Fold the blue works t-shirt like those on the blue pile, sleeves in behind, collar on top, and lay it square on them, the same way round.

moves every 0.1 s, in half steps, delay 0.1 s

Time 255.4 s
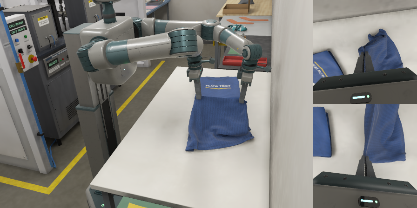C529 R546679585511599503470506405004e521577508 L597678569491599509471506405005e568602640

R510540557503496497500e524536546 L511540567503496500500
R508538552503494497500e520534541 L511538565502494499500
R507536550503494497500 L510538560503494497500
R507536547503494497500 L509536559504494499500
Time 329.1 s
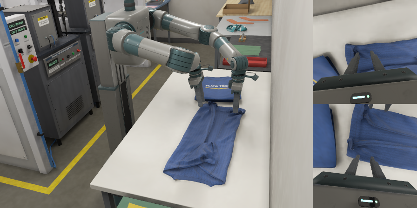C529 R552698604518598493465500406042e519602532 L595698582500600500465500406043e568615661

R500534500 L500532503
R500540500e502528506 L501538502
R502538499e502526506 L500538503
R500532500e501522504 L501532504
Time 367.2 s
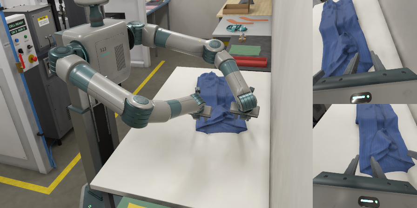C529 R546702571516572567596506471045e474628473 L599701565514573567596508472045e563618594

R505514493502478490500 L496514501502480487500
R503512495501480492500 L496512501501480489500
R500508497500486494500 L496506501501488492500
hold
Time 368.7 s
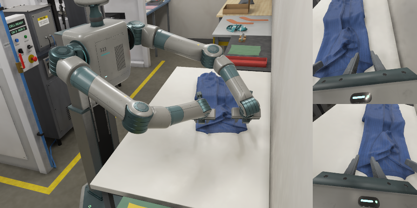C529 R548705570511571570599500485045e473634476 L599705566511571570599500485045e561621591

R498504504 L492506509
R497506503 L492506507
R498506501 L494504505
R497506500 L494504502
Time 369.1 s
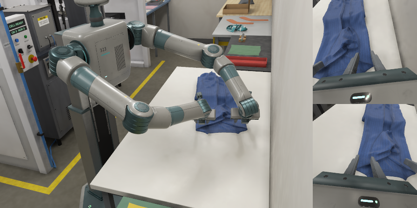C529 R548706571510571570599500485045e473635476 L598706567511571570599500485045e562622592

R497506500 L496506501
R497506500 L496506501
R497508500 L497506500
R498508501 L498506501
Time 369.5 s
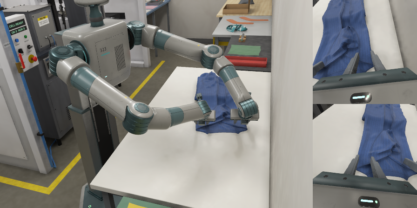C529 R548708571511571570599500485045e473636477 L598708567511571570599500485045e561623591

R497508500 L497506500
R497508500 L496508501
R497508500 L496508501
R497508500 L497508500
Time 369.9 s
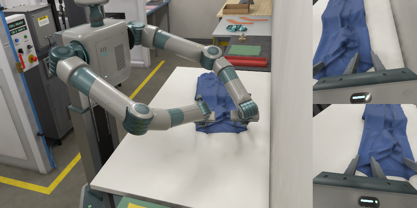C529 R548709570511571570599500485045e473637477 L598709567511571570599500485045e561624591

R498508501 L497508500
R497508500 L497508500
R497510500 L497508503
R496510501 L498508501
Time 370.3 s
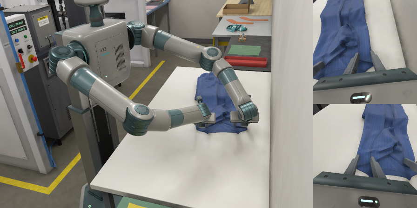C529 R548711571511570570599500485045e473638478 L598711567511571570599500485045e560625590

R497498500 L497498500
hold
hold
L498498501
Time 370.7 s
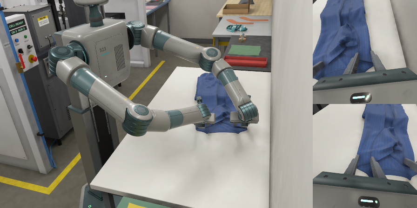C529 R548711570511570570599500485045e473638478 L598711567511571570599500485045e560625590

hold
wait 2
R497500503 L497498503
L497500503
R498502504 L498502504
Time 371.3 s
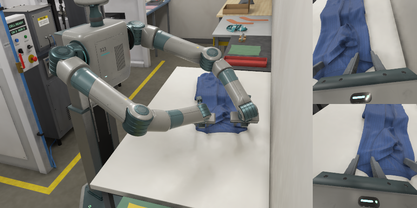C529 R548711571511570570599500485045e473638478 L598711567511571570599500485045e560625590

R498502504500500500492 L498502504500500500492
R500502503 L495500504
R501500502500500500490 L493502504500500500496
R504502502 L493502504
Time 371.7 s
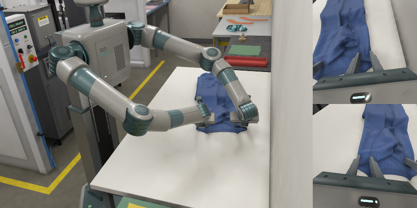C529 R548711571511570570599500485033e473638478 L598711567511571570599500485034e560625591

R506502500500500500495 L491502505500500500494
R506502500 L491502505
R506502500497500500494 L491502505500500500496
R506504500 L491504505
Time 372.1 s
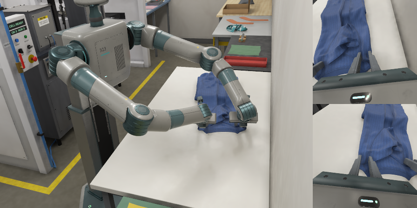C529 R549711571511570570599500485023e474639479 L597711568511570570599500485024e560625591

R506504500499500498496 L491504505500500500494
R506504500500500500500 L490504504
R504504499500500500493 L491504505500498500495
R506504500 L490504504
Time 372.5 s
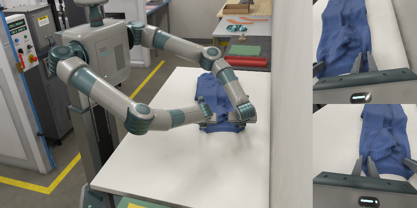C529 R550711571511570570599500485013e474639480 L596711568511570570599500485014e561625592

R506504500500500500496 L491504505498500501495
R507504499 L490504504
R507504499497500500497 L490504504498500501497
R506504500497500500500 L490506504
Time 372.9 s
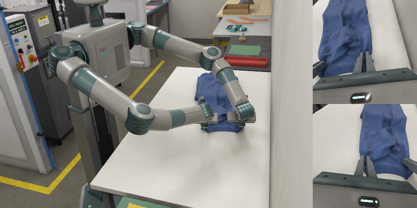C529 R552711571510570571599500485006e475639481 L595711568511570570599500485006e561625593

R504504499 L490506504
R504504499
L491504502
R503506500 L491506502498500501490
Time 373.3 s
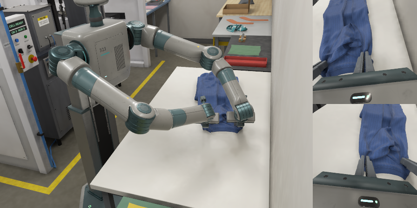C529 R553711571510570570599500486006e476639482 L594711569510570570599500485005e561625593

L494506502
hold
hold
hold
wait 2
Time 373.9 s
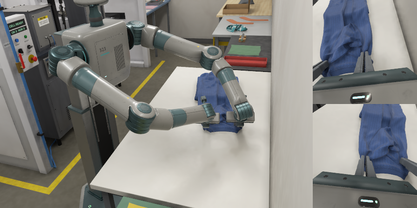C529 R553711571510570570599500486006e476639483 L594711569510570570599500485005e561625593

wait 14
L495506504
hold
hold
L497506503500500500500
hold
hold
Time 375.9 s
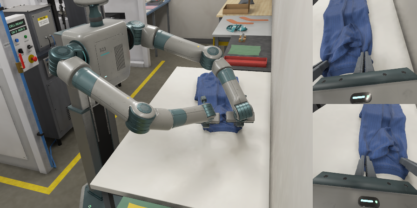C529 R553711571510570570599500486006e476639482 L593711569511570570599500485005e561625593

hold
hold
hold
hold
hold
L496506501
hold
hold
L497506503
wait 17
R498494504497500500500 L497496505496500501500
R499484508494500500500 L498484510493500501500e514478522
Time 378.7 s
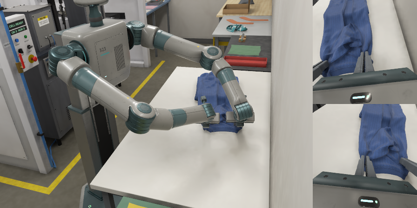C529 R553711571510571570599500486006e476639482 L593711569511570570599500485005e562625594

R499472514492500499500 L499472517491500502500e522460528
R497462518490502501500 L500462521490498504500e525454534
R496458522489502502500 L500458521490498504500
R498456523489500502500 L500456524489498502500
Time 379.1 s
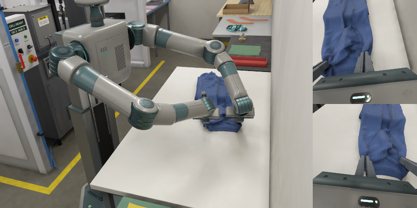C529 R553706574510574566599500485006e479632482 L594706572510575566599500485004e566617601

R500454527487500503500 L501456528486500502500
R499454533484500503500 L504454531484500503500
R500454537481500503500 L505452536483500505500
R501454541481500503500 L505452539483498505500
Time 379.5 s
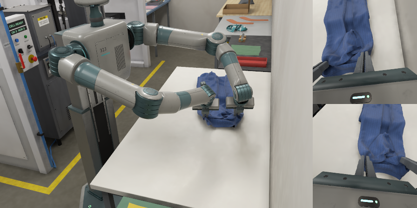C529 R553698579509580559599500485006e485621486 L595698577509581559599500485004e570610614

R500456543481500503500 L504454541481498503500
R500458543483500502500 L503458543483498502500
R501460544483500502500 L503462543484500503500
R503464540484500503500 L503464540484500503500
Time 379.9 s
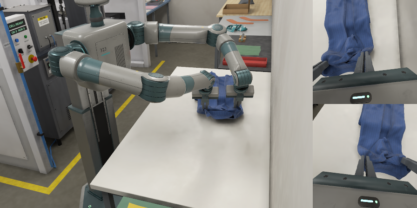C529 R554691587508586550599500485006e491610494 L596691584507587549599500486004e573604630

R505470539486500502500 L503470537487500503500
R502474536489500502500 L503474537489500502500
R501478534490500501500 L503478534490500501500
R499482530490500501500 L504480529490500501500
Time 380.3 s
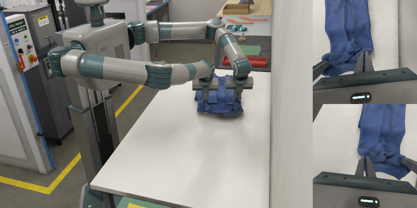C529 R555686593506590543599500485006e495603503 L597687591506590542599500485004e572601642

R501486520 L500488518
hold
hold
R496498498
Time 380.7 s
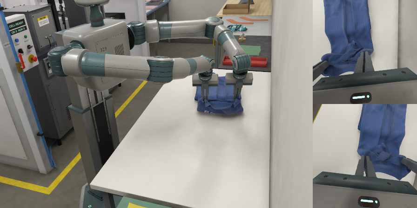C529 R556685596506591540599500485006e496601507 L597685593506592540599500485004e572600646

hold
hold
hold
hold
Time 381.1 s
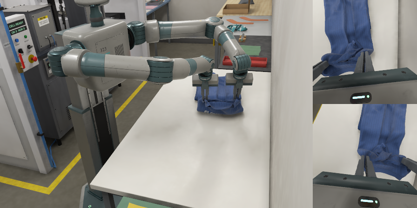C529 R555685596506591540599500485006e496601507 L597685593506592540599500485004e572600646

R496498498 L496496498
R496498495 L495496494 B500501501
R495498491 L494496490 B500502502
R494498487500502500500 L495498486 B499504503
R491498484 L493498483500502500500 B499505503
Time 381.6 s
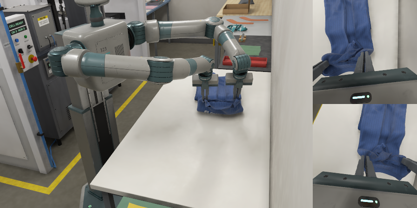C529 R555685596506591540599500486006e497601507 L597685593505592540599500486004e572600646

R490498479 L492498478 B499506504
R489498475500502500500 L489498472 B499506505
R489498470500504500500 L488498465500502500500 B499507506
R487498467 L486498462500504500500 B499508506
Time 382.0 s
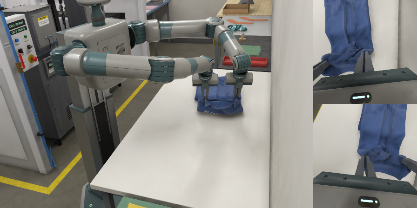C529 R555685596506591540599500486006e498601506 L597685594505592540599501486004e573601646

R487498464500504500500 L484496458 B499509507
R484498461500504500500 L485498455499504498500 B499510508
R483496459500504500500 L483498451499504498500 B498511509
R483498454500504500500e486490462 L482498446499504498500 B498512510
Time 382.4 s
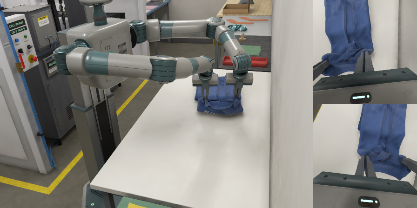C529 R556685596506591540599500485006e500599506 L598685594505592540599500486004e575601647

R481498451498504501500e482490458 L481496445500504500500 B498513510
R480498446498504501500e482490455 L480496441500506500500 B498514510
R480498443500506500500 L480498438500506500500e498502440 B498514511
R480498443500506500500 L477498435500506500500e497500439 B498514512
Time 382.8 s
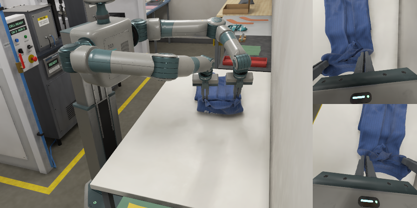C529 R556685597506592540599500486006e502597505 L598686594505592540599501486004e576602648

R477496440500506500500 L478496432499506498500 B498515512
R476500439500506500500 L475498429499506498500 B498516512
R477498438500506500500 L477498428499506498500 B498517513
R476498436500506500500 L478498426500506500500 B497517513
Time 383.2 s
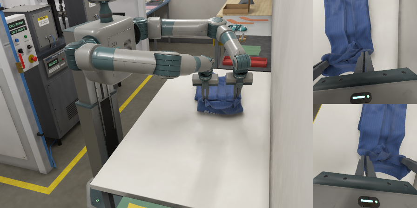C529 R556685597506591540599500485006e505595505 L598685594505592540599500486004e577602649

R476498433500506503500 L477498425500506500500 B497517513
R475498432498506501500 L475496423500506500500 B497517513
R476498430500506500500 L473496420499508498500 B498517514
R475498432500506500500 L474498422499508498500 B497517514
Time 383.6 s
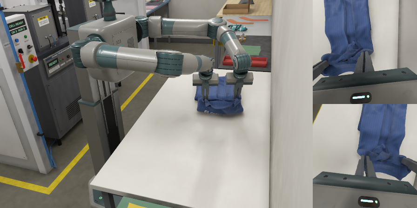C529 R556685597506592540599500486006e506594505 L598685595505592540599501486004e577603649

R475498432500506500500 L474498422499508498500 B497517514
R475498432500506500500 L474498422500506500500 B497518514
R475498432500506500500 L474496422500506500500 B498518514
R476498430500506500500 L474498422500506500500 B498517513
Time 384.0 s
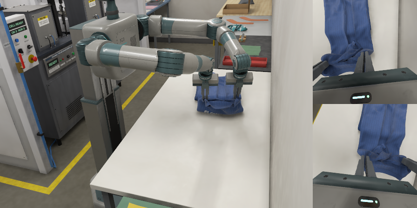C529 R556685597506592540599500486006e507593505 L598685595505592540599500486004e576604649

R476498433500506500500 L475498423499508498500 B498517513
R476498433500506500500 L475498423 B497517513
R476498436498508501500e459496451 L475498426499506498500 B497517513
R476498439e462492456 L475498429500506500500 B497516513
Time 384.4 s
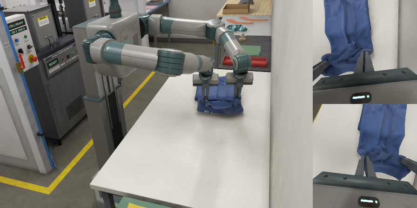C529 R556685597506591540599500486006e507592505 L598685594505592540599500486004e574605649

R479498439498506501500 L476498430500508500500 B498515512
R478500442500506500500 L479500433 B498515512
R481496442500506500500 L480496435499506498500 B498515511
R480500446500506500500 L480496438499506498500 B498514511
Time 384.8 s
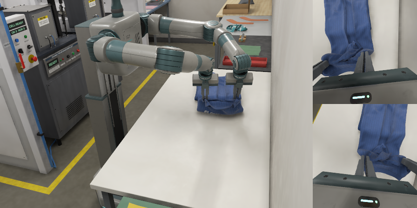C529 R556685597506592540599500486006e506591506 L598685594505592540599501486004e571606648

R481500451 L480498443499506498500 B498513511
R482500452500504500500 L482498446 B498512510
R483498454500504500500 L484498448500504500500 B498512509
R484498458500506500500 L485498452500504500500 B498511508
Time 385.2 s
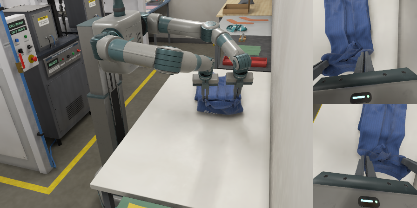C529 R556685597506591540599500486006e505591506 L598685594505592540599501486004e567607647

R487498461e473496476 L486498457499506498500 B499510508
R487498467498504501500 L486498462 B499509507
R489498470 L488498465499504498500 B499508506
R489500475500502500500 L488500471 B499507506
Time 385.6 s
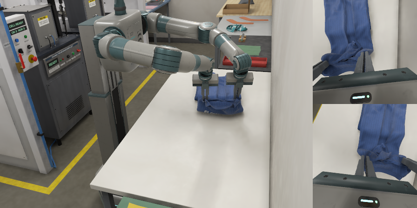C529 R556685596506592540599500485006e504590507 L598685594505592539599500486004e563607645

R490498477500502500500 L489498475502502499500 B499506505
R491498481 L492498478502502499500 B499505504
R492498485500502500500 L493496483 B499504503
R494498490500502500500 L494496490499502498500 B500503503
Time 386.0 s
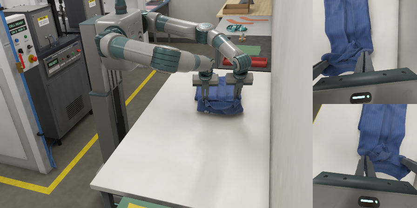C529 R556685596506591540599500486006e503590508 L598685593505591540599500486004e560607643

L495498494 B500502502
R499498498
hold
R497498500
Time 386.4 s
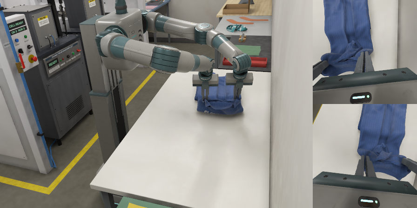C529 R556685596506591540599500485006e503591508 L598685593506592540599500486004e559607643

L497496503500500500500
hold
hold
hold
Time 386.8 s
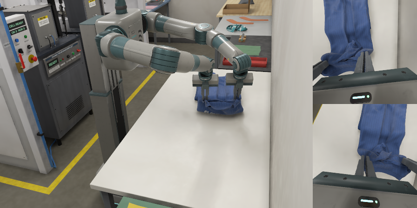C529 R555685596506591540599500485006e502591508 L598685593506592540599500486004e559607643

R501490513493500501500 L501488513493500501500
R501480523486500502500 L501480523487500501500
R502472533481500503500 L505472533481500503500
R503468540479500503500 L506470540478500506507
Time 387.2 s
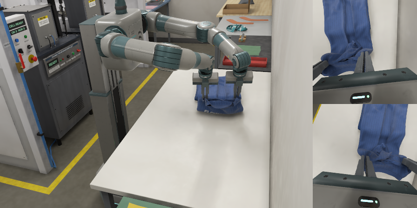C529 R556683598505594534599500485006e507586512 L598683595506594534599499485004e565605652

R501468541477500504500 L506466540476500505500
R501466544474500504497 L506464540474500504490
R502464548471502504500 L507462544473500505500
R505462554469502504500 L509460550470500505500
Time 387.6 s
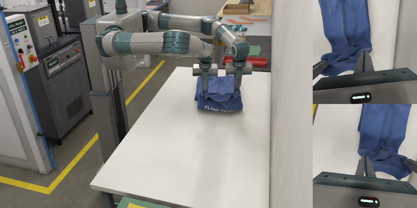C529 R556677605503598520599500485005e517577524 L600677602504598520599499485004e573601671

R504462560466500506500e568440621 L510460557467500508500
R506462564464500508500e566444633 L510462560464500508500
R505464567463500506500e560450642 L511464565464500508500
R507466568464500505500e553462645 L511468565464500508500
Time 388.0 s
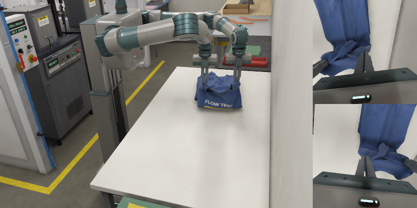C529 R558671616499600499599501485005e528567546 L602671612500600499599500485004e578600695

R507470568466500503500e544472645 L511468565466500506500
R507472568467500505500e537482643 L511470565468500506500
R508474567470500505500e529490637 L511474565470500505500
R507476566471500504500 L510478560473500505500
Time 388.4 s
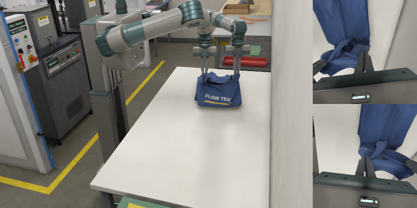C529 R560666630496597477599500485005e534562572 L604665625497597477599500485004e577603718

R506480559474500504500 L509480556474500504500
R505482554476500503500 L508482552477500504500
R505484549479500503500 L507484547479500503500
R503486546480500501500 L508486543481500503500
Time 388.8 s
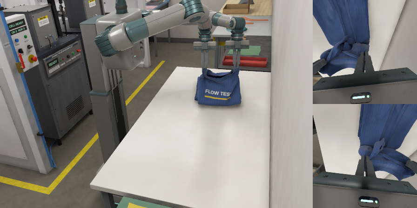C529 R561663639494593464599500485005e536563592 L606663634495593465599500485004e574606734

R503490543483500502500e505530575 L506490540481500503500
R502492538486500502500e507542560 L506490537484500503500
R501494526490500501500e508540536 L503494524489500502500
Re505524517
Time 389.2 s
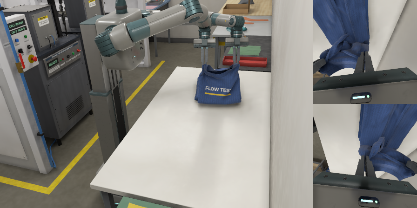C529 R562662646493589456599500485005e537568603 L607662641493589455599500485004e570608744

hold
hold
hold
hold
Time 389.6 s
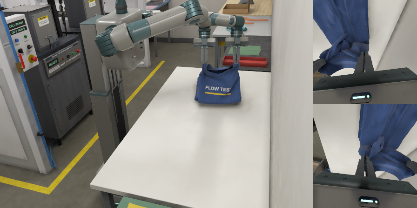C529 R562662646493589455599500485005e537568603 L608662640493589455599500485004e570609744

hold
hold
hold
R497498497
hold
